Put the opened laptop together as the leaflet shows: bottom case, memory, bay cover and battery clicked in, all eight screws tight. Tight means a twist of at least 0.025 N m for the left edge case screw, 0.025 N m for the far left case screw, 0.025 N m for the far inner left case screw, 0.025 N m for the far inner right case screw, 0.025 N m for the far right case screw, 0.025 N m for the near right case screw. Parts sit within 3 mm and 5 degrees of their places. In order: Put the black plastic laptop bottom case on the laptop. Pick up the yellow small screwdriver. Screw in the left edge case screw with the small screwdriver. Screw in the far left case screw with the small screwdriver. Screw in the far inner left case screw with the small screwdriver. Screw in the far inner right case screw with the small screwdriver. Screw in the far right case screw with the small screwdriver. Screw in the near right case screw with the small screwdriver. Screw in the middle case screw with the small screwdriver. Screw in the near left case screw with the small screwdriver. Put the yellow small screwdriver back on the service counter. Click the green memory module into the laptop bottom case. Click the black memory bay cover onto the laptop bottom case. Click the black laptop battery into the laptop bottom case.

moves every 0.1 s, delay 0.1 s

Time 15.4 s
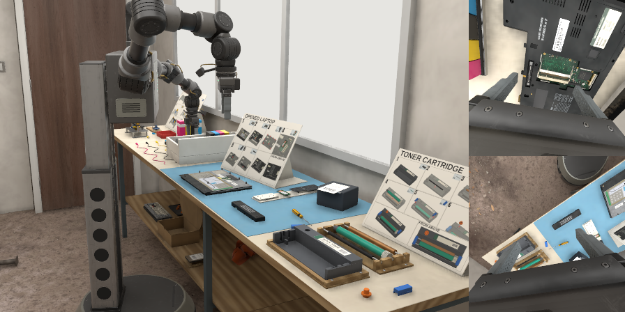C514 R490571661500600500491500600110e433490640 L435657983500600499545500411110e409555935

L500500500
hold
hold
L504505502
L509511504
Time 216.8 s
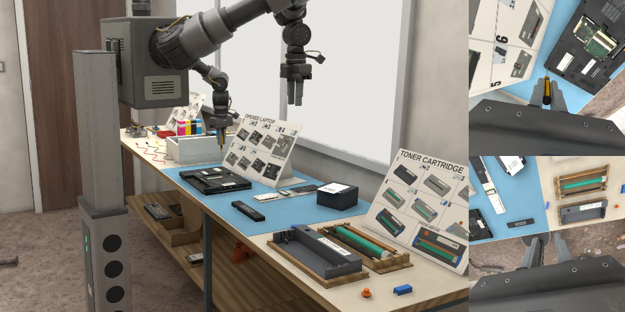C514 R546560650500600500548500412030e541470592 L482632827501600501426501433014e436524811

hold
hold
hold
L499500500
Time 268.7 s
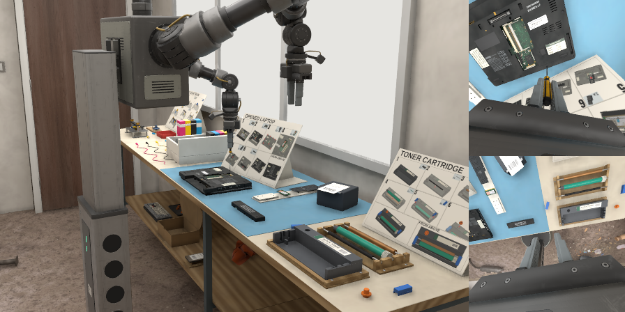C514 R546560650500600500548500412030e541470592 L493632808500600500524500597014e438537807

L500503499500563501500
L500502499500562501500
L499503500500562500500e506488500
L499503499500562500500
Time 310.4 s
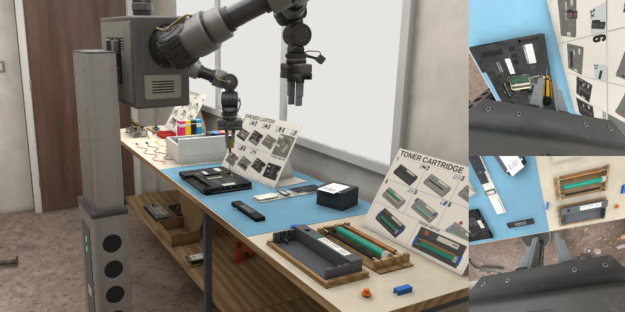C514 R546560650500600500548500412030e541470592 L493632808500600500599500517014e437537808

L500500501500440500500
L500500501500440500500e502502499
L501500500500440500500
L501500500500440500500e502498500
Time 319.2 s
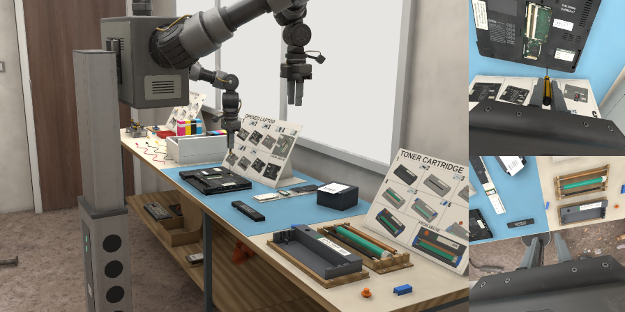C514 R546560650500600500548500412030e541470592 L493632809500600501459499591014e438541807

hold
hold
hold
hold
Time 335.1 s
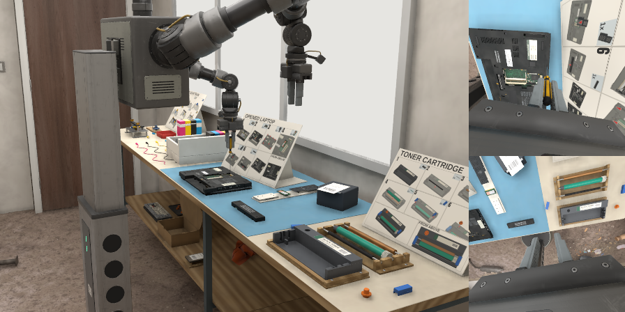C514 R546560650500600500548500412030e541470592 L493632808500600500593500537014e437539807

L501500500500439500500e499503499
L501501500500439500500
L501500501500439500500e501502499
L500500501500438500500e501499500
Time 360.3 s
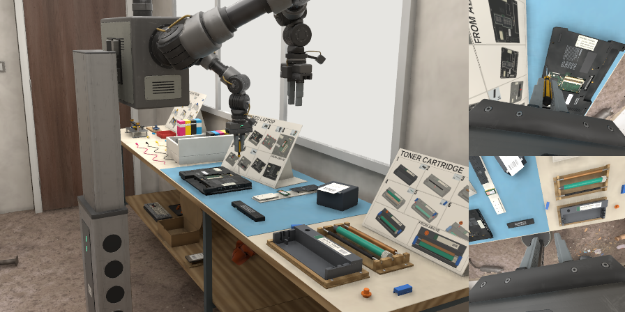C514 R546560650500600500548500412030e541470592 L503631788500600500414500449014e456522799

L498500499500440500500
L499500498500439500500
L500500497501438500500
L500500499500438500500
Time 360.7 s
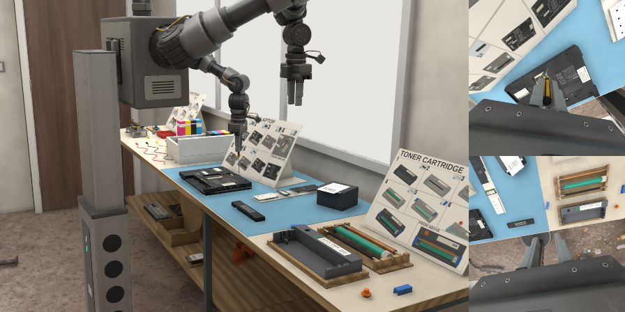C514 R546560650500600500548500412030e541470592 L502631787500600500478500402014e453528801

L501500498500439500500
L501500498500439500500
L500500498500440500500
L500500500500440500500
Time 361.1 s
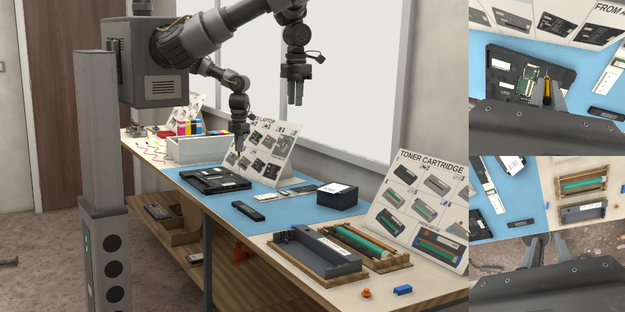C514 R546560650500600500548500412030e541470592 L503631786500600500561500420014e451534801

L501500500500440500500
L502500500500440500500e501509497
L502500499500439500500e501503498
L502500500500439500500
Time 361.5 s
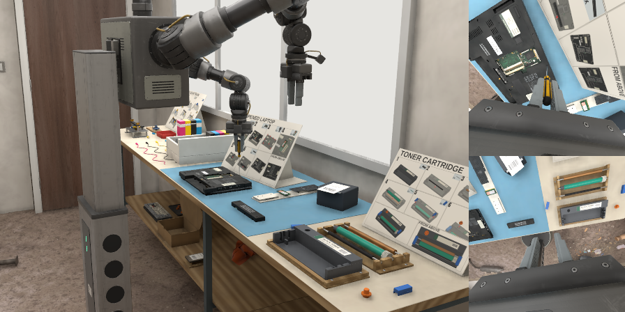C514 R546560650500600500548500412030e541470592 L503631786500600500600500493014e449539800

L502500501500438500500e502498499
L501500501500439500500
L501500501500439500500e503497499
L500501502499440500500
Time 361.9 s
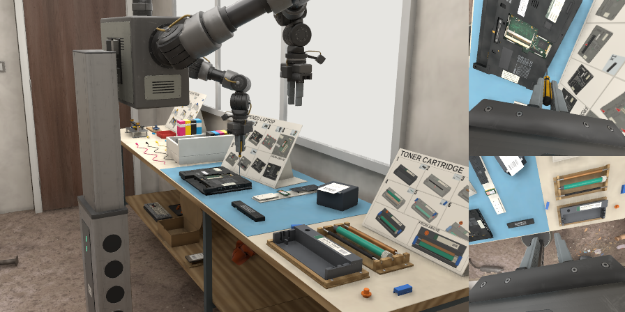C514 R546560650500600500548500412030e541470592 L504631786500600501570499571014e450539800

L501500503499440500500e500500500
L499500501500438500500e500501500
L500500501500443500500e502498500
L500502500500463500500
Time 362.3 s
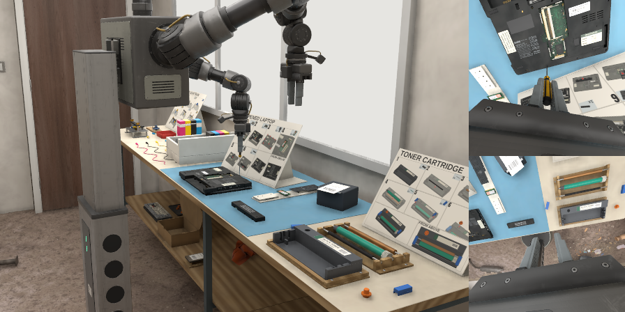C514 R546560650500600500548500412030e541470592 L504631787500600500493500600014e450539800

L500503500500489500500
L500503499500521500500e502495500
L500503499500546500500
L500503498500559500500
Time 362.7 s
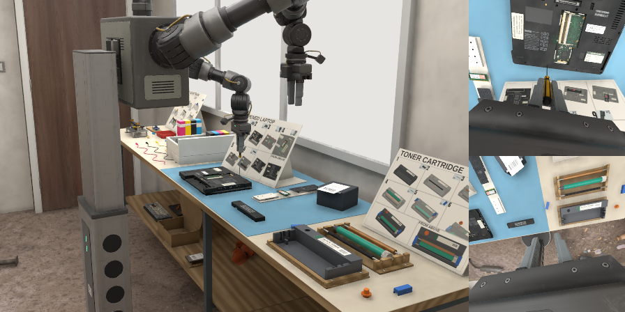C514 R546560650500600500548500412030e541470592 L504632787500600500471500596014e450539800

L500503498500562500500
L499503498500562500500
L499503498500562500500
L499503498500562500500
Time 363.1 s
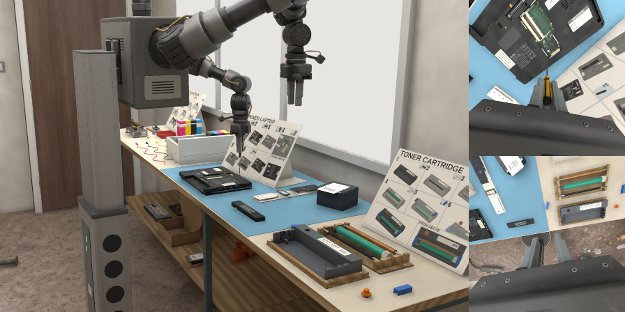C514 R546560650500600500548500412030e541470592 L504632786500600500551500586014e452534800

L498503499500562500500
L498503500499562500500e506487499
L498503500499563500500
L498503499500562500500
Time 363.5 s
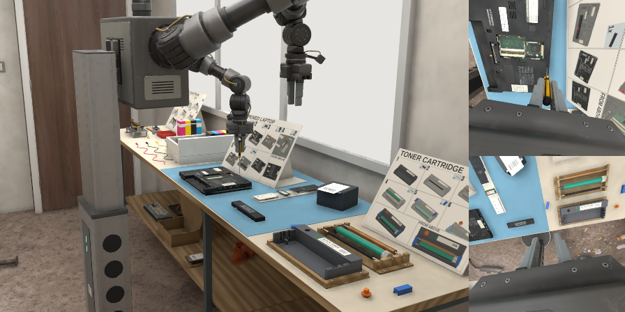C514 R546560650500600500548500412030e541470592 L503632786500600500598500518014e454529799

L498503500500562500500
L498503500500562500500
L498503501499563500500
L498503500500563500500e504494498
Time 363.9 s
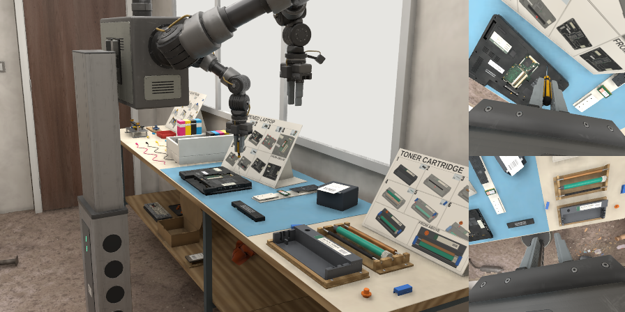C514 R546560650500600500548500412030e541470592 L503632786500600500578500437014e456524799

L499503501500563500500e502498499
L499503501500562500500e499503501
L500503502499562501500e497505501
L501503502499563501500
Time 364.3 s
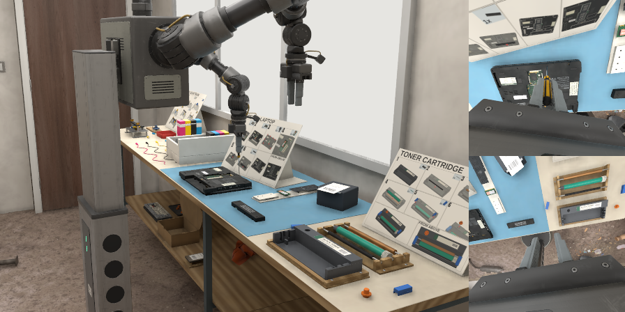C514 R546560650500600500548500412030e541470592 L502632787500600501504501400014e457522798

L500503502499562500500e502499499
L500503501500563500500e500503500
L500503501500558500500e498505501
L500503500500539500500
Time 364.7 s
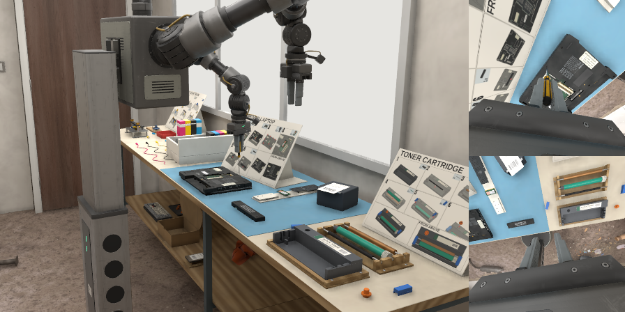C514 R546560650500600500548500412030e541470592 L503632787500600500427500432014e457522798

hold
hold
hold
L500500500
L499498501499497500500
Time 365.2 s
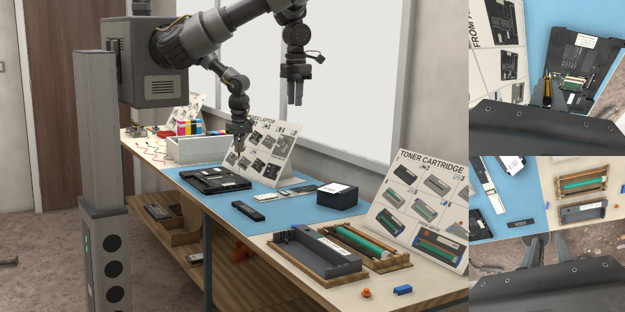C514 R546560650500600500548500412030e541470592 L503632788500600501408500460014e457522798

L499497500499477500500
L499498498500455500500
L498500498500442500500
L498500499500440500500
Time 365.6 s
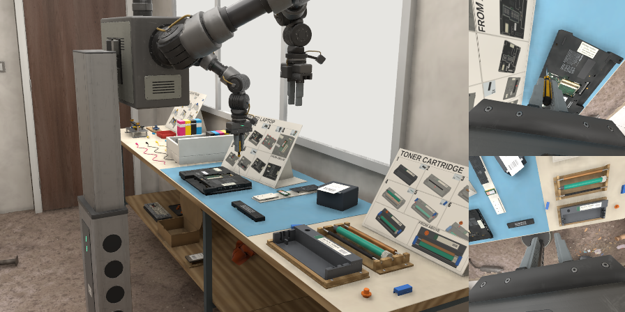C514 R546560650500600500548500412030e541470592 L503631787500600500425500434014e455524799

L499500499500439500500
L500500499500438500500
L500500499500439500500
L500500498500439500500
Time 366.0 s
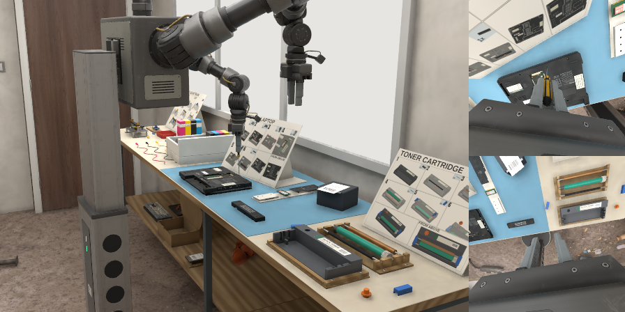C514 R546560650500600500548500412030e541470592 L502631787500600500500500400014e452530801

L501500498500439500500
L502500499500439501500
L502500499500439501500e500510497
L502500499500439500500
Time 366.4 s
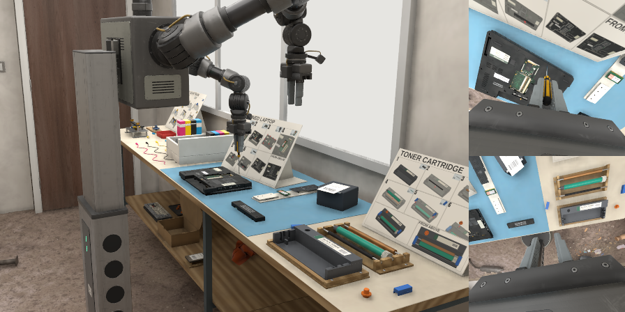C514 R546560650500600500548500412030e541470592 L503631786500600500575500434014e450535801

L502500500500439500500
L501500500500439500500e498506499
L500500500500439500500e501502499
L501500500500439500500e502499499
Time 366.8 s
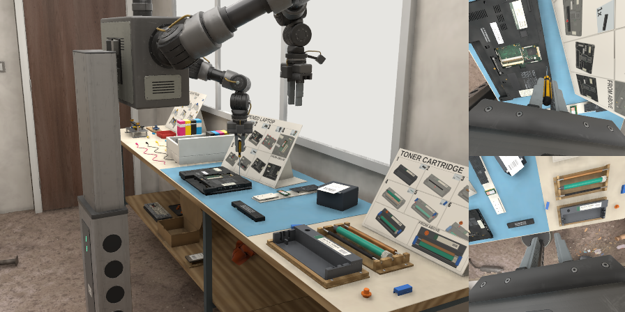C514 R546560650500600500548500412030e541470592 L503631786500600500599500514014e449539800

L501500501500439500500
L502500501500439500500e501500499
L501500501500439500500e501499500
L501500502500439500500e501498500
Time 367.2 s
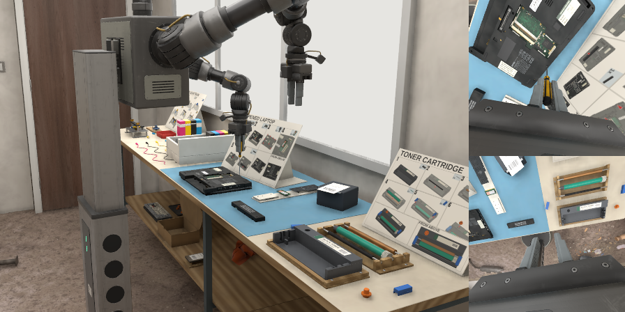C514 R546560650500600500548500412030e541470592 L504631786500600500554500584014e450540800

L499500501500439500500e499501500
L500500502500443500500e499501500
L499503501500463500500
L499504500500489500500e502498500
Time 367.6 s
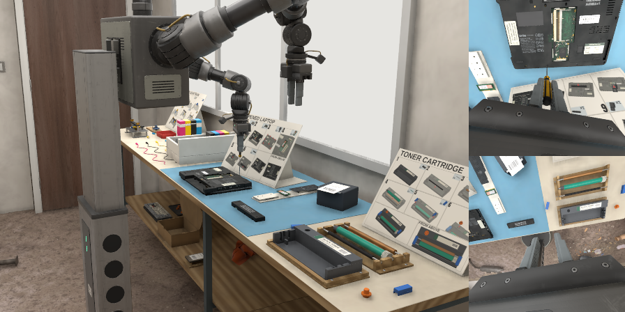C514 R546560650500600500548500412030e541470592 L504631787500600500473500596014e450540800

L500503499500521500500e503492500
L500503498500546500500
L500503498500559500500
L500503498500562500500
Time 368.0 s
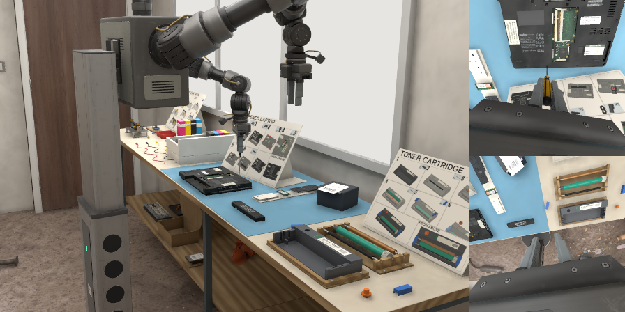C514 R546560650500600500548500412030e541470592 L504632787500600500490500599014e451537800

L500503499499563501500
L499503498500562500500
L499503498500562500500
L498503498500562500500
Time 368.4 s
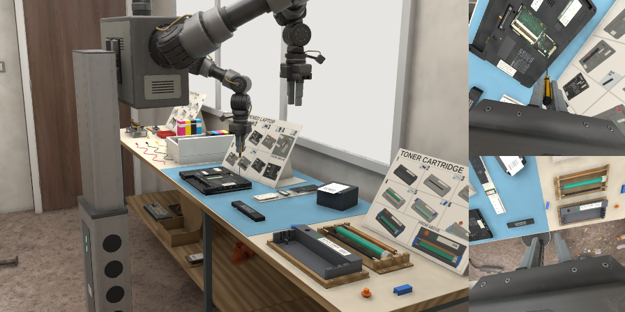C514 R546560650500600500548500412030e541470592 L504632786500600500569500573014e453533800

L498503500499563500500e506487499
L498503500499562500500
L498503499500563500500
L498503499500563500500
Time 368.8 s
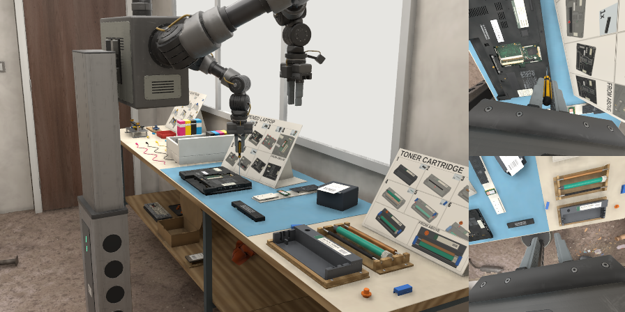C514 R546560650500600500548500412030e541470592 L503632786500600500600500497014e454528799

L498503500500563500500
L499503501499563501500
L498503501500563500500e503496499
L498503501500562500500e501500500
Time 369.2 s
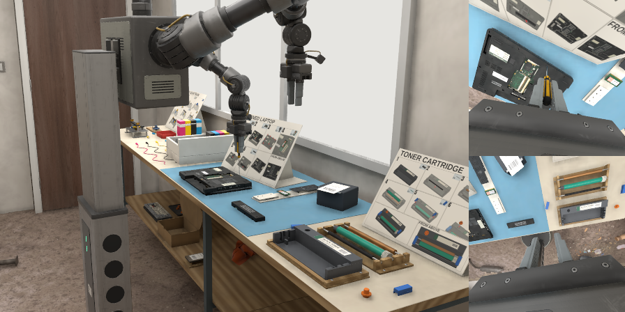C514 R546560650500600500548500412030e541470592 L503632786500600500563500422014e457523798

L499503501500562500500e498502501
L499503502499563500500e501500500
L499503502499562500500e501500500
L500503501500563500500e500502500
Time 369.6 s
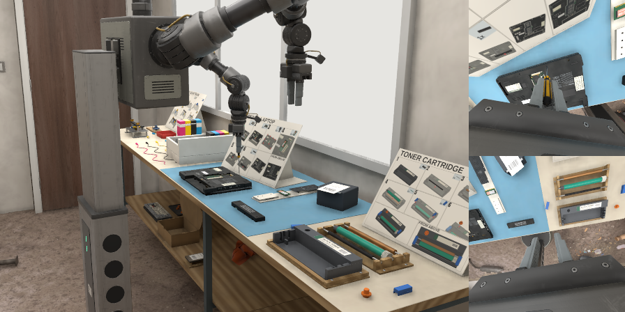C514 R546560650500600500548500412030e541470592 L502632787500600500482500402014e457522798

L500503501500562500500e501505500
L501503501500559501500e499503499
L500503500500539500500
hold
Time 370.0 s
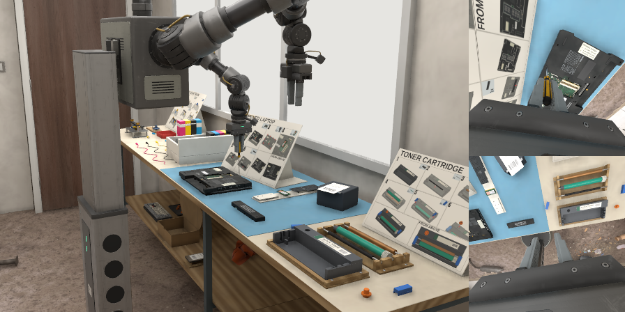C514 R546560650500600500548500412030e541470592 L503632788500600500415500448014e457523798

hold
hold
L500500500
L500498501499497501500
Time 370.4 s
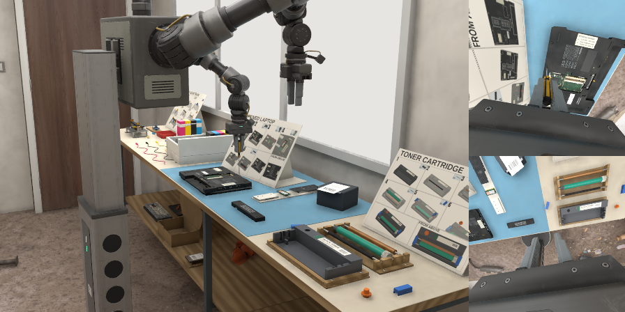C514 R546560650500600500548500412030e541470592 L503632788500600501408501460014e457522798

L499497500499477500500
L499498499500455500500
L498500498500443500500
L499500499500439500500
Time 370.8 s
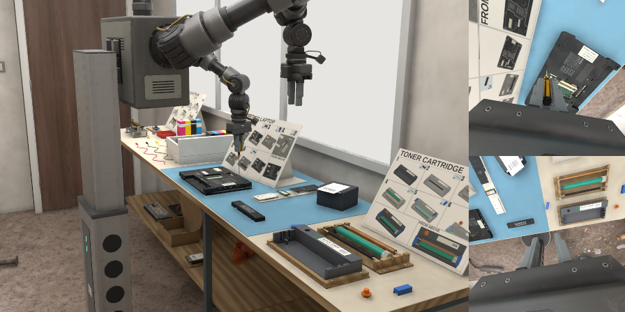C514 R546560650500600500548500412030e541470592 L502631787500600500432500427014e455524799

L499500499500440500500
L500500499500439500500
L500500498500439500500
L500500498500439500500
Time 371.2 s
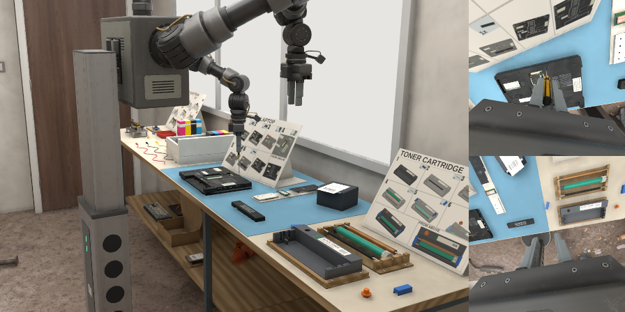C514 R546560650500600500548500412030e541470592 L502631787500600500510500401014e452530801

L501500498500438501500
L502500499500438501500
L501500499500439500500e499508499
L501500499500439500500
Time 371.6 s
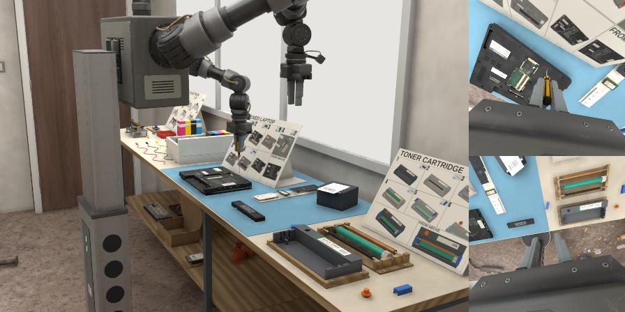C514 R546560650500600500548500412030e541470592 L503631786500600500582500443014e450536800

L502500500500439500500
L501500500500439500500e500508498
L501500500500439500500
L501500501500439500500e502500499
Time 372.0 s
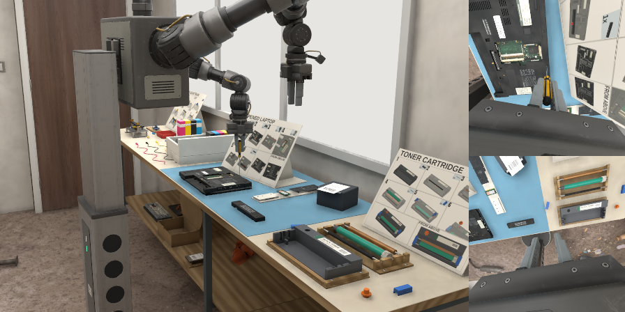C514 R546560650500600500548500412030e541470592 L503631786500600500597500524014e450539800

L501500501500438500500
L501500501500439500500e503499499
L501500501500439500500e502500499
L501500501500439500500e500498500
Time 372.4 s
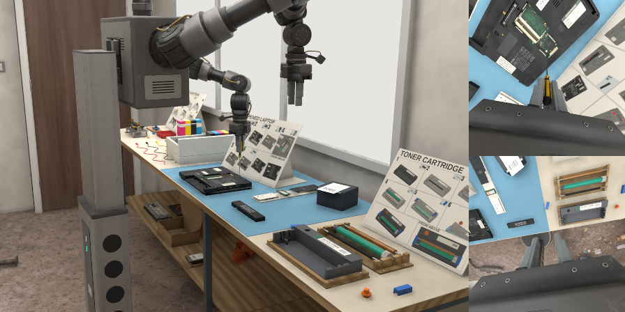C514 R546560650500600500548500412030e541470592 L504631787500600500545500589014e450540800

L500500501500439500500e499500500
L500501501500443500500e499501500
L499502501500462500500
L500503500500488500500e500498500
